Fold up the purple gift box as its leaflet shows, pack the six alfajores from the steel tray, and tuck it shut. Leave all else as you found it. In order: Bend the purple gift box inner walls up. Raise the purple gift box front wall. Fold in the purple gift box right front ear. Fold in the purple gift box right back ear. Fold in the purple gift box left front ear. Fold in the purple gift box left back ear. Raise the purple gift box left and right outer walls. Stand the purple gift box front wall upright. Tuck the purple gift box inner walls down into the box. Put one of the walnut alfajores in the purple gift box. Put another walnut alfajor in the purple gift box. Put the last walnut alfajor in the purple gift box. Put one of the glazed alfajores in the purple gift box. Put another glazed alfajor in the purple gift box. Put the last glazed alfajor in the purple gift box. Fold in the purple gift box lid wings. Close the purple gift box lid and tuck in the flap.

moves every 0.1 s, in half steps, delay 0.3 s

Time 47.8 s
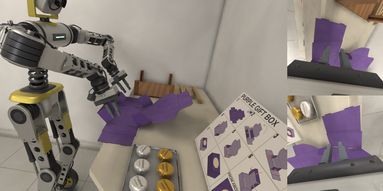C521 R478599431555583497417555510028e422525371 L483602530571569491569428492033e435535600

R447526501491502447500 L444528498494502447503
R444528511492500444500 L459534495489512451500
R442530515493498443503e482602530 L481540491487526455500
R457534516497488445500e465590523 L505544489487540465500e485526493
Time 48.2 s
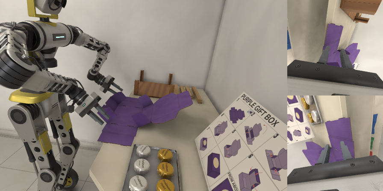C521 R466604429581557490443582507033e416540370 L471608532592538489537407495036e429550599

R479542512502476452500e454564508 L519544486490546475500e486514501
R504546509505462462500e455532496 L517530493495532486500e491508501
R522546506503454473500e462512488 L508512497
R520530503502466486500e479502491
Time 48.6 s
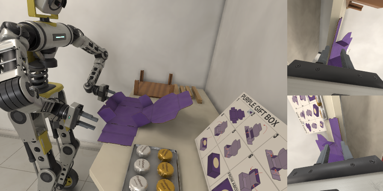C521 R457612432598521497479598502036e410559375 L471617529592510463511401499036e426557597

hold
hold
hold
R502500499
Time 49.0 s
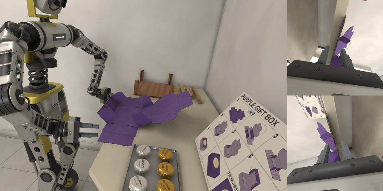C521 R460619433598508520491600501036e404560373 L471619529590508458509400499036e426558597

hold
L500498500
hold
hold
hold
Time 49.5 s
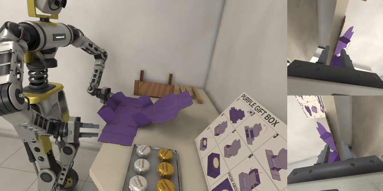C521 R460619433598509520491600501036e404560373 L471619529590508458509400499036e426558597

R523500498499500498494 L520500498500500500494
R545498494499500498490 L544500496500500500490
R554498496 L554500493
R548500495 L549500492
R529500496 L529500496
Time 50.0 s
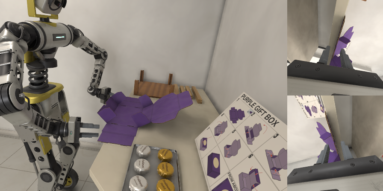C521 R463619432598508520492600500026e406560374 L474618529590508458508400499026e427557596

R510500497500500500474 L510500500501500502474
hold
hold
hold
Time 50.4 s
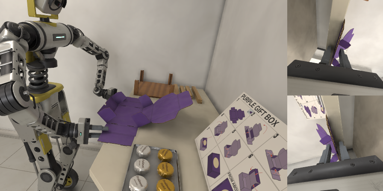C521 R472618431598508520492600501012e408559374 L483619528590508458509400499012e429557595

R500504500499500508500 L500504500503500508500
R503478500491498521500 L503478500514500517500
R507450500480496534500e490426455 L507448500527502527500
R507434503473492537500e489412454 L505434496535508531500
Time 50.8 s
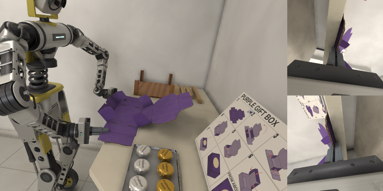C521 R472617431598505520494600501003e408559374 L483617528591506458506400499003e429557595

R504434505469488535500e489416464 L501436494538512529500e488416538
R499440508467484533500e491424474 L496440491540514525500
R497444510466482532500 L493444487540516525500
R497448512467480533500e503436490 L493448487540518525500
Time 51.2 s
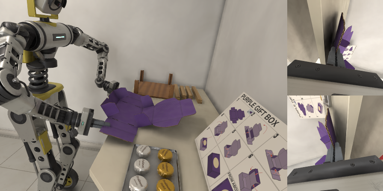C521 R473607431593532520471594485003e406542365 L484607527586532459525406478003e427540605

R501452514467480533500e516440498 L495452486539520526500
R509460516469476532500e534438510 L504458482539522526500
R519468516470472534500e543438518 L512468479536526526500e545432470
R524470520473470534500e550436528 L519472479534528527500e546440464
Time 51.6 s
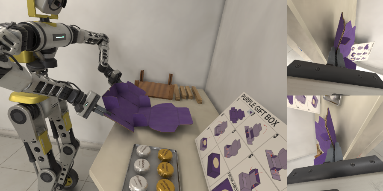C521 R472596433581556519454580461003e406531363 L483596526574556463536420452003e427529607

R525470521475470533500 L521470478533530528500e546450457
R525472521475468533500 L520472476533532528500e546462454
R527474517475468533500 L521474475533532528500e549464448
R536480519479466532500 L529482472530534528500
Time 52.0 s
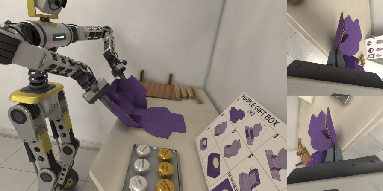C521 R476587436557581516446551433003e417513369 L485587522552581472538449423003e438512599

R542492521481464531500 L535492470527536527500
R546498523482462530500 L541496468524538527500
R546498523485460531500 L541498468522538526500
R548500522485460531500 L540502466522540526500
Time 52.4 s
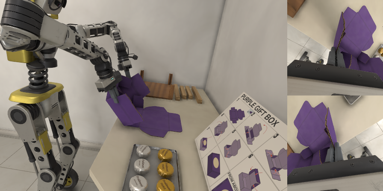C521 R482582440531595510455524414003e429502381 L490582516528594483525476406003e449505585

R545500522485462528500 L538502467520538525500
R529500516493474517500 L525500480512524516500
L508500494505508506500
hold
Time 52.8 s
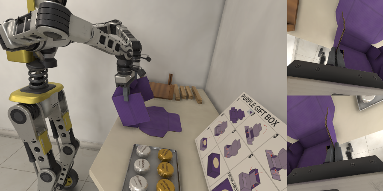C521 R492582445505600503478504402003e442505397 L499581509505600496499496400003e459507567

hold
R501500509499502498500 L500502490503498500500
R503500518497506500519 L499502481503496500519
R506500525498512501500 L498500474503488500500
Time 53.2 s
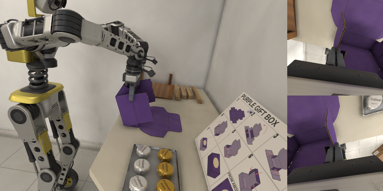C521 R495582446500600501486501401003e443506399 L501581508500600499492499400003e460507564

R508500529500520500540 L502500472500480500537
R514500527500530500526e511496529 L509500471500468500500e507496468
R520500520500544500529e511496532 L514500475500456500526e507496468
R528500512499564498500e509500530 L524500482500436500500e507500468
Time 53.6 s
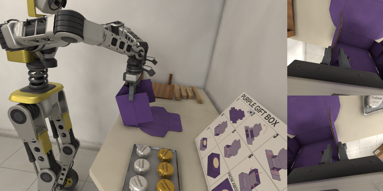C521 R496582450499600500480500402036e445506404 L501581504500600500498500400036e461507560

R534500500499580498524e509504526 L533500494500420500523e506504471
R535500487500592500500e506502518 L536500506500408500500e504502478
R531500471500600500511e503500508 L537500520500400500512e502502489
R519500462500602500500e497496492 L527500535500398500500e499498506
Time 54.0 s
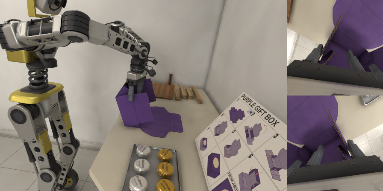C521 R500582453500600500451500413074e447506409 L505581499500600500529500404075e462507554

R509500454502602499500e492490481 L516500543500398500500e497490517
R497500451500600500500e487492468 L508500549500400500500
R489500454500592500500e485496462 L500500547500408500500
R493500473500558500500e491498477 L498500528500442500500
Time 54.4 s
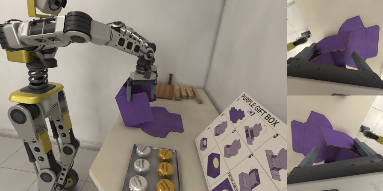C521 R506582448500600500405500468110e448506411 L512582503499600500585500448110e463507552

R499502496500520500464e499502496 L498502504500480500464
R501506509 L499506491500500500500
R498510511500496500460 L497510490500504500460
R487516509500496500464 L485516493500502500464
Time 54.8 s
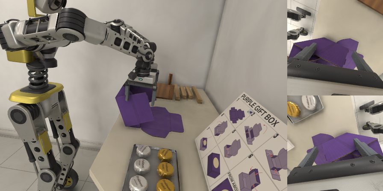C521 R505582439500600500404500529110e445505404 L512581512500600500600500507110e461505558

R478524511500498500460 L476524495500502500460
R487538507498496501471 L488536497500504500470
R504556502498492501487 L506554498501508502494
R515568497500490503500 L516568498502510503500
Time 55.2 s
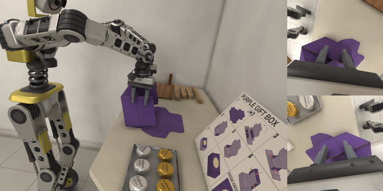C521 R503584441500600501404500528024e445505404 L510584510500600499600500507024e461505558

R516582496498490504515 L516582501504510505513
R511590495496490505500 L512590503505510504500
R523536498499492498510 L523536498500508497510
R510516500499492498500 L509516496500508497500
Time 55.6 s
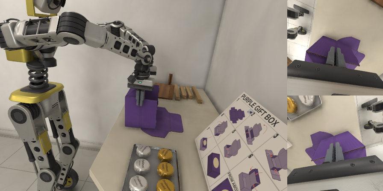C521 R505590442500600501403500524020e448513407 L512590510500600499600500502020e463513554

R506514501499492498500 L505514496502508499500
R504512502 L504512499
R501504502500498500540 L502504499500502500540
R501504502500500500540 L502502499499500498540
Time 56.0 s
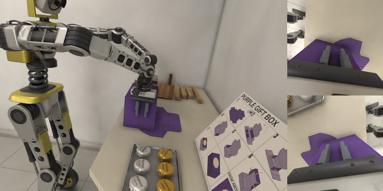C521 R508599441500600500402500518031e449518410 L515599509500600500600500496030e464518551

R501504502500502500514 L502502499500500500515
hold
hold
R502502506 L501502494
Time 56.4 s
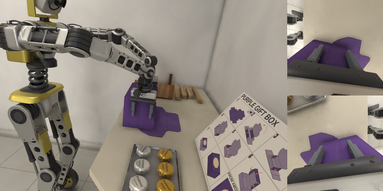C521 R508600441500600500401500516074e449519410 L516600509500600500600500494074e464518551

R503502510 L500502490
hold
hold
hold
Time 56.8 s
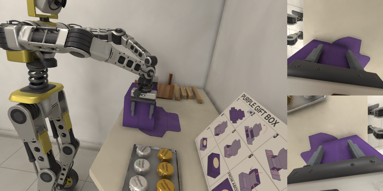C521 R509600442500600500401500516074e449519410 L516600509499600500600501493074e464518551

R501502512499486498500e504492512 L496502488500510500500
R503500518499470498497 L496500484500524500495e500496490
R501498522500456500500 L493498480502540499500e501492487
R500496524500446500497 L495496476502552499495
R498496524499440498500 L495496476499560498500
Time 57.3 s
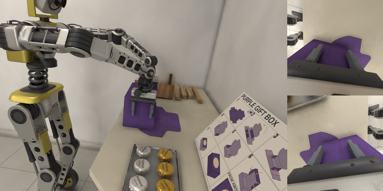C521 R509600443500600500400500507073e450518412 L516600508499600500599501487074e464518550

R496498525499438498495 L491498477500564500495
R492498520500440500500 L489496481500562500500
R490496517500446497493 L486496483500554497492e498488501
R487486512496466481500 L484486492500532480500
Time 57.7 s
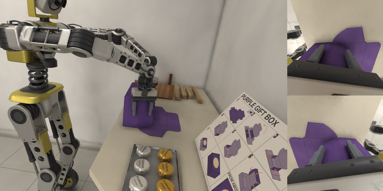C521 R508600446500600500406500467064e450519413 L515600505500600500586500449062e464519549

R481474511494488465500e481438460 L479474495499512464500
R474470509496498456500e476440453 L473468497496502456500e483448554
R473470507496500454500e476454456 L473468497494500455500e481468553
R475476506496500454500e479476461 L476474498496500454500e484482543
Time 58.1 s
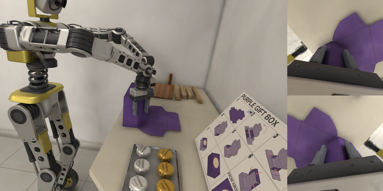C521 R506598448509600499421507439057e448513407 L512598503510600500566493425054e463512555

R476482505494500455497e485494469 L478482496496502454497e489502535
R479486505494502455500 L480484497496500454500e494516529
R482488506496500454500 L480488497496500454500e497520520
R484494504495500452500 L483492497495500452500
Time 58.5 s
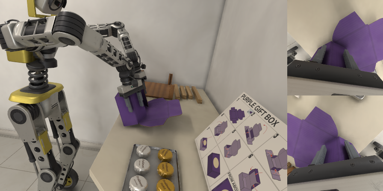C521 R501593449542591496427531438056e443507398 L506593504542591496559469425054e460508566

R484500504495500452497e502558486 L483498497495500452500
R488504504496502454500e505572494 L488504497495500452500e506564501
R491508504498502452500 L489508495495500452496
R490512507496500454500e502588503 L490512497493500453500e497590500
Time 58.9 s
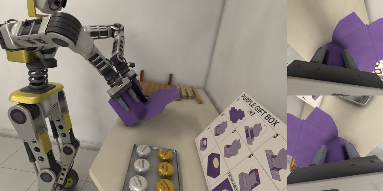C521 R497590449567574493439549437055e442510396 L502590504567574493547451426052e459512569

R489516505496500454496e493606500 L492514496493502453497e490600503
R491520504496502454500e486608505 L492518496494500455500e484602499
R496524505496502454496e479604512 L494524495494500455496e478602494
R497528507497500455500e475600516 L496528495493500456500e471598491
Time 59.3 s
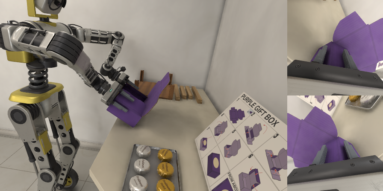C521 R494592449590542490462566435050e442531394 L500591505590542491523434429048e459532570

R497530507497500455500e471594521 L495528494494500457500e468592486
R496520505499500471500e480562517 L495520494496502471500e478558486
R497508507 Le491522491
L498506494498500501500
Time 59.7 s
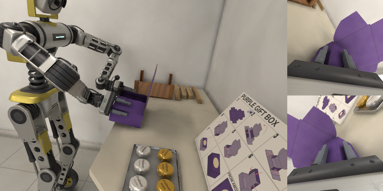C521 R493597449599508489486572432047e436552397 L499597505599509489499427431045e453553569

hold
R500506507500498503500 L500506493500502503500
R503508508499488513500e490494475 L500506490505512514500
R504508509497476527503e482474451 L502508489509526526503
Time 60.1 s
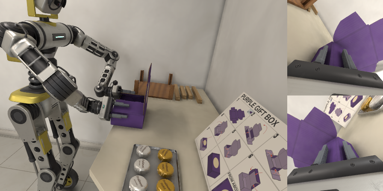C521 R492598449599500489493573432047e435555397 L498598505599499489492427432044e452555568

R505510511496468535500 L503510488511532532500e495450555
R505508511496466535500 L503510488512534533503e488454555
R504510512494468536500 L502512486515532534500
R504512512490470537500e487452465 L502512486519530533500
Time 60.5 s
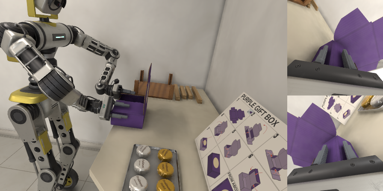C521 R493599449599512500491570429050e433549389 L499598505597512478493430429048e451548576

R502514513485472538500e492452476 L501514487525528534500e503448518
R503516515483474537503e507444493 L501516484526526533500e507452507
R503518515480476537500e514446502 L499516486526524533500e514448495
R504516512478476538500e518448512 L501516487528524532500e517448486
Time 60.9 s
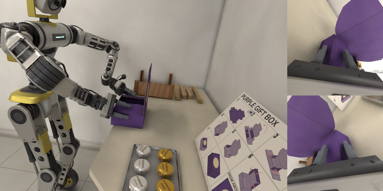C521 R494600450593534516490564424050e431540383 L500600504587534463493436424051e451539582

R502516513477478536500e525448521 L501516487531520529500e520454473
R503514510473484534500e532454534 L501516487534516527500e527456458
R503516510468488531500 L501516487536512523500
R503514510465492527500e536474550 L501516487540510521500e528472440
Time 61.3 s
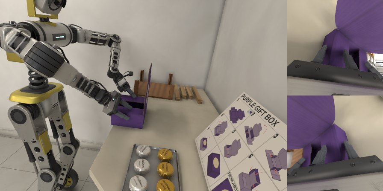C521 R494603451574563523489546412054e435525383 L500602502567563461492454411051e454525581

R503514510464494526500e531496549 L500514490541508520500e523494446
R501514509465494527500e531496554 L499514491540506518500e521496443
R499520506472494520500 L498520494530504511500
R500524500483496507492 L499526498520504503495
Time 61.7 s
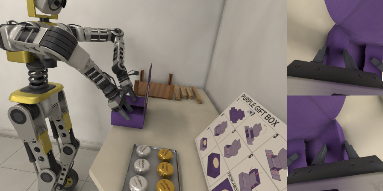C521 R495605452556582509487520403054e442519394 L500605501553582478491480402051e460519569

R498530497490498503500 L500530503513502501500
R498530494491500501490e504524509 L501528504508500501492e504524492
R500528493491500501500e503526508 L501526509507500500500e502526496
R499526496492500503494 L502526506507502500495e500524497
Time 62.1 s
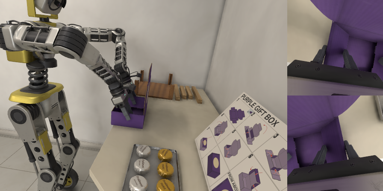C521 R495608452547588495489501401051e446519400 L500608501547588495489500401048e462518562

R499516491 L503516508e500516500
R499510491503500500490 L501508509498500501490e497506512
R499506486504500499490 L503504515496498501490
R498504484507502500490 L502502516494498502490
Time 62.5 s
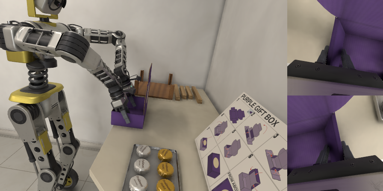C521 R494613450546588490489494401038e446522402 L500613503548588500489506401038e462523561

R499504481504502499490 L504502519496498501490
R499504481502502499490 L504502519498498501490
R500504483498502501490 L504502516503498500490
R501506484496502501491 L502504513504498499491
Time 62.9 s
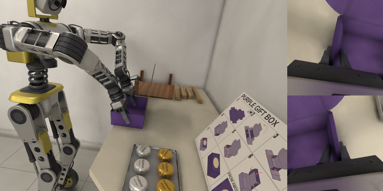C521 R494613449547588495490500401025e445523398 L500613504547588495488500401025e461523565

R501506487494502502492 L503504510504500499492
R500506490494502502493 L503504508504500499493
R501506492496500501494 L503504508503500500495
R500506493497500500495 L502504506502500499495
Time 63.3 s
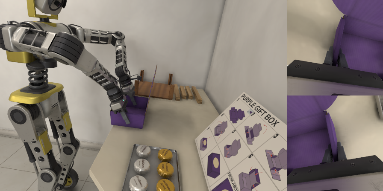C521 R494613448547588498489503401013e443523396 L500613506547588493489498401011e460523567

R500506493498500501495 L502504506502500499495
R500506493498500501495
hold
L504504505500500500500
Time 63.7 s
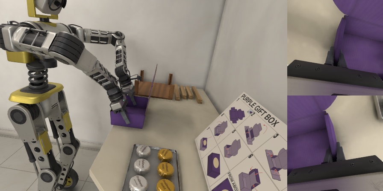C521 R494613448547588496489501401010e444522396 L500613506547588494489499401010e460523567

hold
hold
hold
B508500500
B523500500
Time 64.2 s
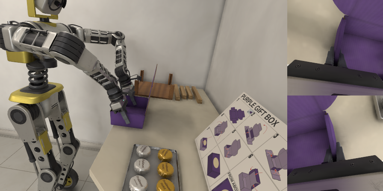C521 R494613447547588495489500401009e444522397 L500613506547588495489500401009e461523567

B538500500
B549500500
B553500500
B550500500
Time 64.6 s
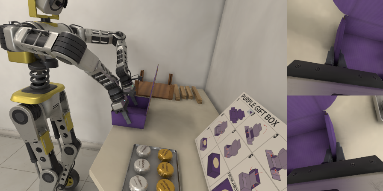C521 R499613447547588495489500401009e452522396 L506613505547588495489500401009e469523566

B541500500
B527500500
hold
hold
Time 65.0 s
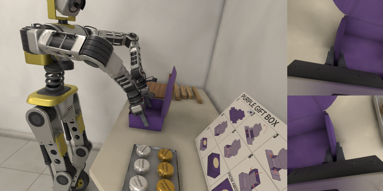C521 R522613444547588495489500401009e474522393 L528613503547588495489500401009e490523563

hold
hold
hold
R501506494
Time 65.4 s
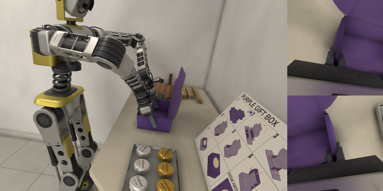C521 R526613444547588495489500401009e476522393 L533613502547588495489500401009e493523563

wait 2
R501504487496500501500 L504504512504500499500
R501506477493502500510e496510495 L506506523507500500510
R500514476493502500506e496516495 L508512524507500500506
R499520486496500501500e499516498 L505520514
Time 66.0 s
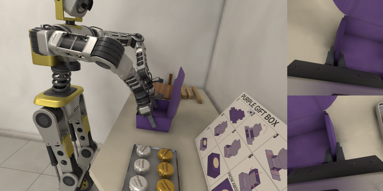C521 R526613444547588495489500401009e476522393 L533613502547588495489500401009e493523563

R500534483 L504534516e498532501
R500544483 L504544516506498501500e494544509
R502542482 L506542518
hold
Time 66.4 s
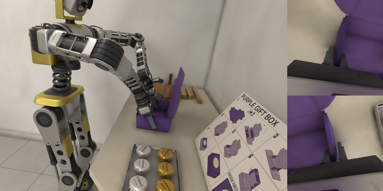C521 R526614443547588494490499401017e476525393 L533614503547588495488501401016e493525563

hold
R504532482492502496512 L509532516505498494512
R506518491488502494500 L509520509509498491500
R508502501 L508502497510500490500
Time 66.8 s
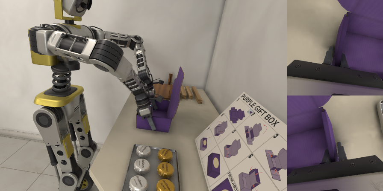C521 R526615443544590495490499401016e476525393 L532615503544590496488501401016e493527563

R510486507 L509486491505500489500
R510476510501502492500 L506476488496498491500
R506478505503502493500 L504478495
hold
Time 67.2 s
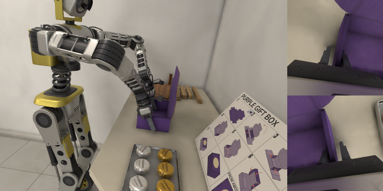C521 R526615443543590491489495401028e477524395 L532615503544590499488505401028e493526562

hold
hold
hold
hold
